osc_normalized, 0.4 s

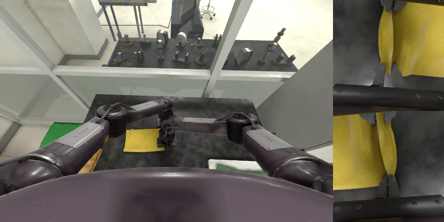R 356 -2 815, 0 1 -100, 7 -100 -1, 2. L 475 11 814, -1 4 -100, -7 100 4, 14. Base. Head 0 58. Camera 125 -1 1622, 53 0 -85, 0 -100 0

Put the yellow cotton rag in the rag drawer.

[0.000, 0.000, 0.000, 0.000, 0.000, 0.000, 0.98, -0.002, 0.016, -0.004, 0.002, -0.001, -0.002, 0.86, 0.000, 0.000, 0.000, 0.000, 0.000]
